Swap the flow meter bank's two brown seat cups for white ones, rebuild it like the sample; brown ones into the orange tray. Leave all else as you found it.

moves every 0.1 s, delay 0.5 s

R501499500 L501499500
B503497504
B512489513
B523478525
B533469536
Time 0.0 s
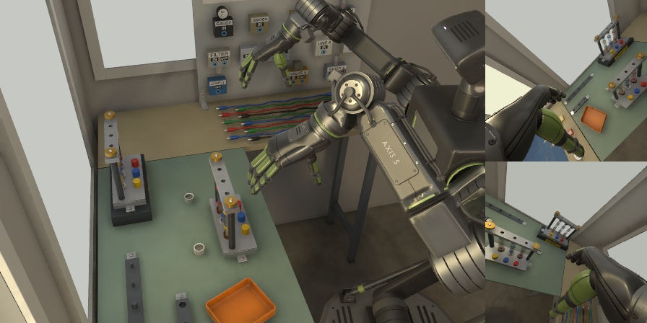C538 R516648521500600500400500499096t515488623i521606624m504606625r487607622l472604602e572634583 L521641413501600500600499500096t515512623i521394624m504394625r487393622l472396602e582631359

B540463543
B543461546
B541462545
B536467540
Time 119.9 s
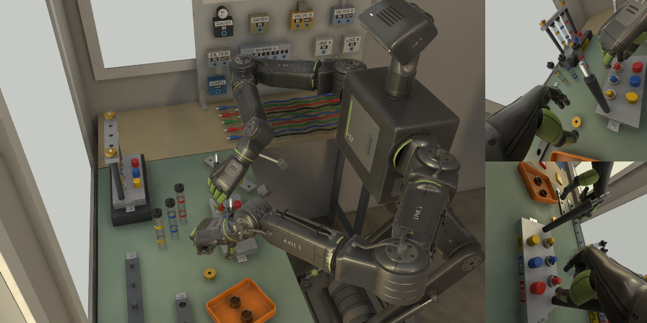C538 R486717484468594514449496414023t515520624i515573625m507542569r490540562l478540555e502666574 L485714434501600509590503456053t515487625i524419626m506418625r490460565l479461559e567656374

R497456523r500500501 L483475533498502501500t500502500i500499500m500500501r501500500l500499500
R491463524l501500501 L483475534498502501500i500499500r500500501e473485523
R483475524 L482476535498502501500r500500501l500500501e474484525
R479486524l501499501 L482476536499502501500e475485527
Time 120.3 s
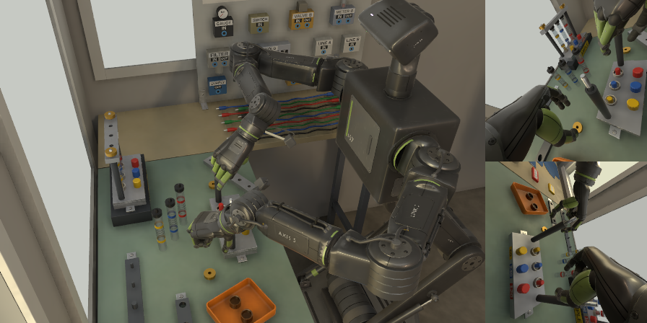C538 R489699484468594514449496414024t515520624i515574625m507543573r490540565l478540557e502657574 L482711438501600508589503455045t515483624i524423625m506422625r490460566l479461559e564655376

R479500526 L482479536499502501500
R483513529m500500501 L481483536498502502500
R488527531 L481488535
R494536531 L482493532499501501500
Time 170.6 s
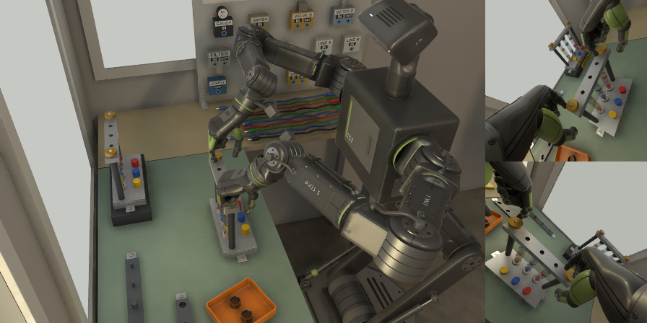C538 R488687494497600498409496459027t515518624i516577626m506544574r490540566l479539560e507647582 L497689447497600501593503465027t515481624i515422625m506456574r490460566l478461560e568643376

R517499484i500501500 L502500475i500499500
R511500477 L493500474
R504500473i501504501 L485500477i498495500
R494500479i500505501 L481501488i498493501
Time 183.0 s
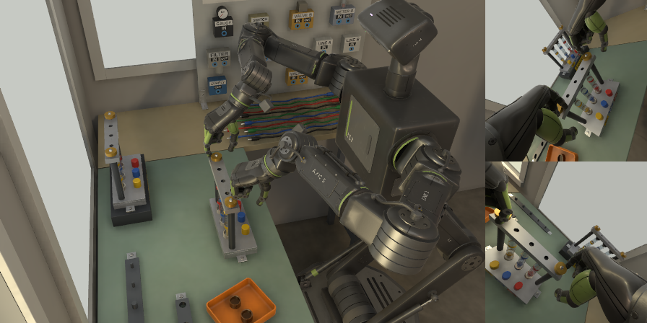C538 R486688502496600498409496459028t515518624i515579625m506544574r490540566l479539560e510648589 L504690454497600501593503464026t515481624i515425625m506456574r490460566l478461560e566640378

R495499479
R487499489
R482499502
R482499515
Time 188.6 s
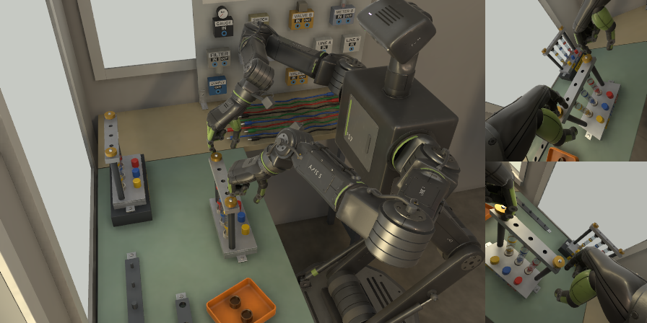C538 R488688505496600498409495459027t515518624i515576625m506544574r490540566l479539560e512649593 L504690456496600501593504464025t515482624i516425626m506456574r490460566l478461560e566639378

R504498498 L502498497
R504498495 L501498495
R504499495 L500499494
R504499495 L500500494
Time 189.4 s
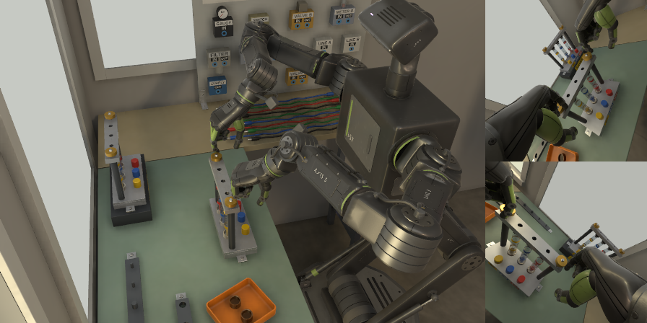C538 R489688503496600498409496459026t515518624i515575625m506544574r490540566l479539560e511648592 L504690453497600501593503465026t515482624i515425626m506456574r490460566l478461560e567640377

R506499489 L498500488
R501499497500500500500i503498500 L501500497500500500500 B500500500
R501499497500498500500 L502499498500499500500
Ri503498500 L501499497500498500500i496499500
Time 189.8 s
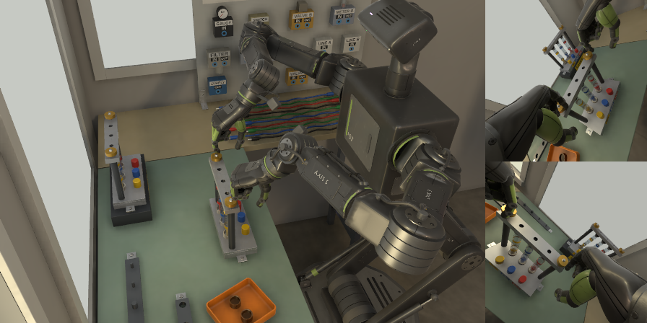C538 R490688503496600498408496460027t515518624i514576625m507544574r490540566l479539560e511648590 L504690452497600501593503463026t515482624i517425626m506456574r490460566l478461560e568641376

L500499497i496500500
Ri503499501
Li496501500
hold
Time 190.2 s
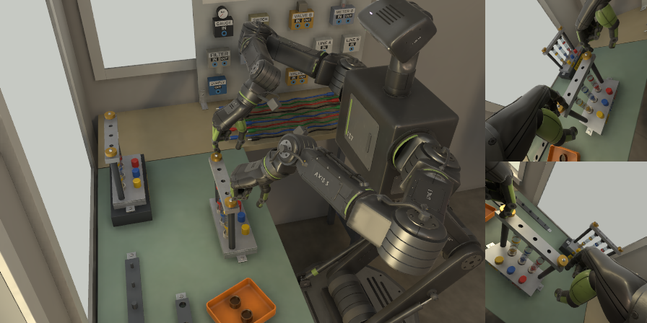C538 R490688503496600499408496462026t515518624i514575625m507544574r490540566l479539560e510648589 L504690452497600502592503462026t515482624i517424625m506456574r490460566l478461560e569641376

R502500496500498500500 L499499493499498501500
L499499490
Ri503499500 L498499488
R501499498500500500500 L501499498500500500500i496501499
L501499499500498500500
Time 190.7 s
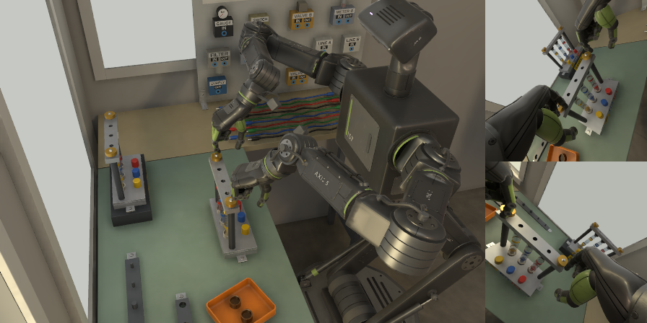C538 R490688503496600498408496461027t515518624i515575626m507544574r490540566l479539560e510648590 L504690453497600502593503462026t515482624i515424626m506456574r490460566l478461560e569641376

hold
Ri501501500 Li497502499
hold
Ri500502500 Li498502499
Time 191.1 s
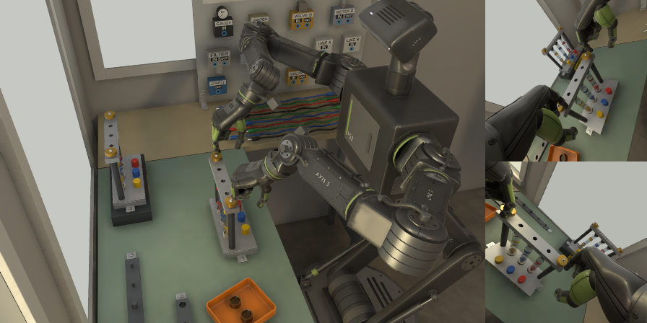C538 R490688504496600498408495461026t515518624i516575626m506544574r490540566l479539560e510648590 L505690453497600502592503461026t515482624i515424626m506456574r490460566l478461560e569642376

hold
R502497500 L501496499499497501500i498503500
R501494503i500502500 L503493502
R501487504 L503485502i499503500
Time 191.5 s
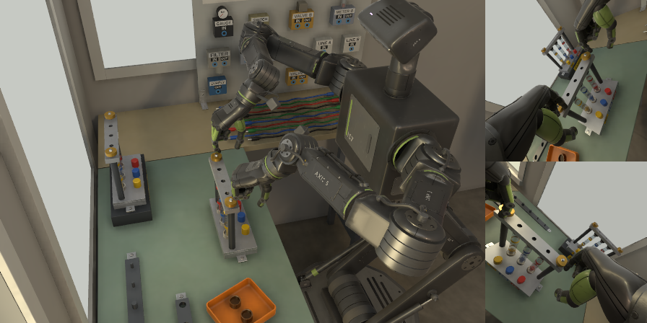C538 R490688504496600498408496461026t515518624i516574625m506544574r490540566l479539560e511648590 L505690453497600502592503462026t515481624i514424625m506456574r490460566l478461560e568641376

R501480503 L503478501i500501500
R503482505i499500500 L505475497500497500500i501500500
R506490509 L508476492500493500500
R510501515 L512481486500488500500i501500500
R513511519 L515485482500485500500
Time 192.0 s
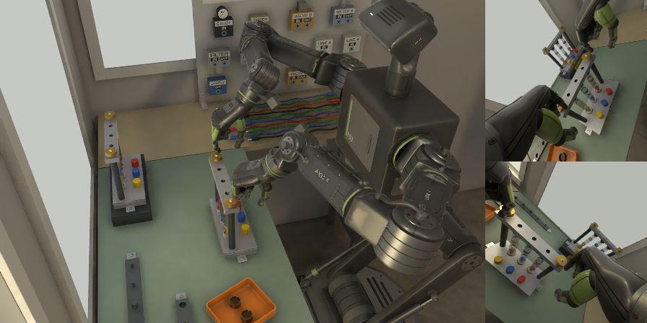C538 R490687504496600498408496461027t515518624i516575625m506544574r490540566l479539560e511648591 L505689453497600501593503464026t515481624i514425625m506457574r490460566l478461560e568640377

R513515519 L515489482500485500500e517493496
R510513515 L513492485500487500500
R506508509 L510494487500489500500
R503503503 L508496490500492500500
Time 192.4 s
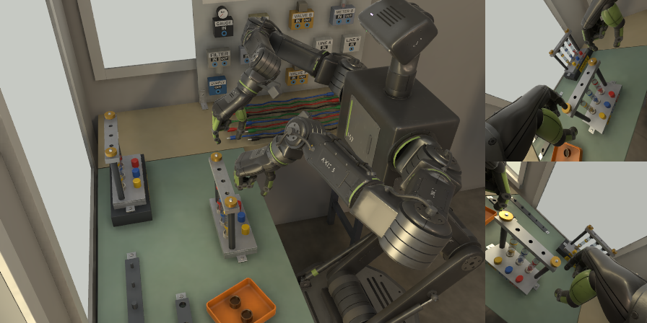C538 R491681506496600498408496461027t515518624i515576625m506544574r490540566l479539560e513645593 L507680451496600501595504469026t515481624i515425625m506457574r490460566l478461560e570636377

L505497494500496499500
hold
hold
hold
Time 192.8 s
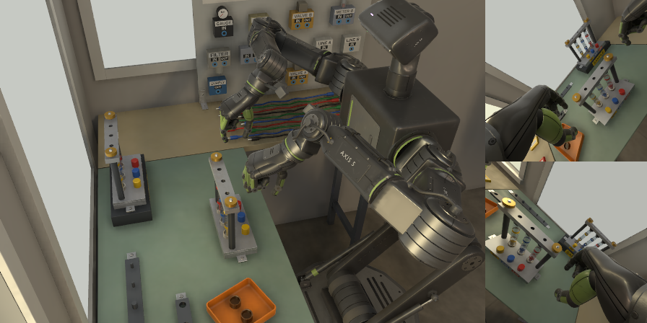C538 R496686514496600498408495461027t515518624i515576625m506544574r490540566l479539560e518649601 L512675444496600500599504490026t515481624i515425625m506457574r490460566l478461560e577634375

hold
hold
L501499499
hold
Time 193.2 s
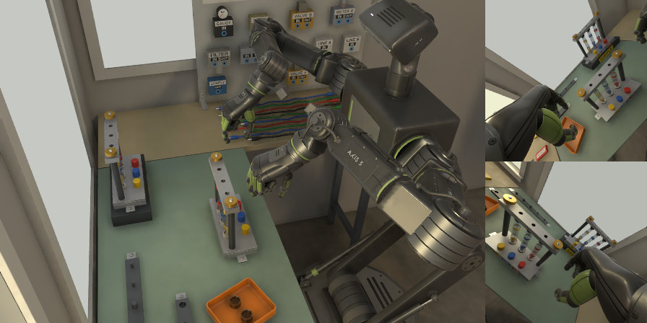C538 R496687514496600498408496461027t515518624i515576625m506544574r490540566l479539560e518650602 L514674441497600500600503497026t515481624i515425625m506457574r490460566l478461560e579634374

hold
hold
hold
hold
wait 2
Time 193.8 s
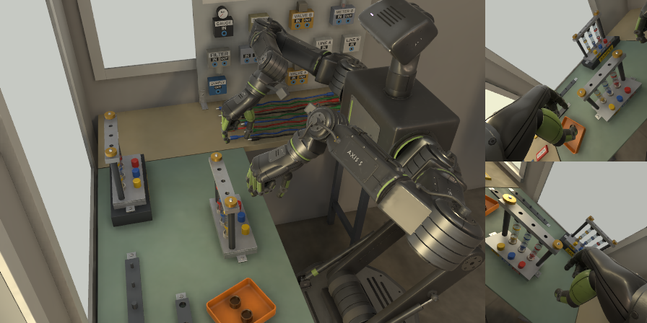C538 R496687514496600498408496461027t515518624i515576625m506544574r490540566l479539560e518650602 L514674441497600500600503497026t515481624i515425625m506457574r490460566l478461560e579634374

hold
hold
hold
hold
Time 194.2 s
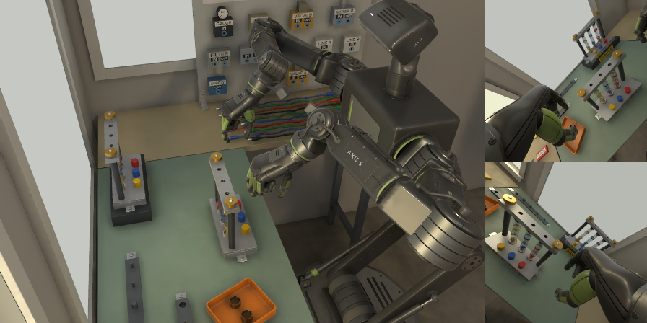C538 R496687514496600498408496461027t515518624i515576625m506544574r490540566l479539560e518650602 L514674441497600500600503497026t515481624i515425625m506457574r490460566l478461560e579634374

hold
hold
hold
hold
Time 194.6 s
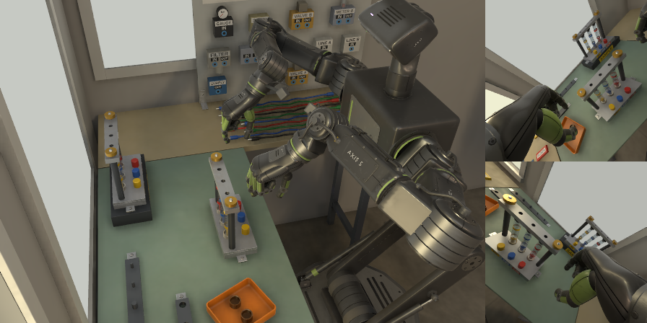C538 R496687514496600498408496461027t515518624i515576625m506544574r490540566l479539560e518650602 L514674441497600500600503497026t515481624i515425625m506457574r490460566l478461560e579634374

done
